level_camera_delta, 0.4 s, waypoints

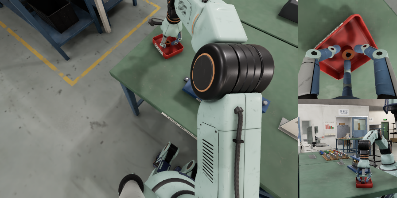R 98 505 515, -1 99 17, 61 -13 78, 38, tips 0 -27 147, 23 13 147, -23 13 147. Base. Camera 534, 0 93 36, 100 0 0

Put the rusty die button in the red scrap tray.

R500456498500500500501t500500500i500500500m501500500 B500500500
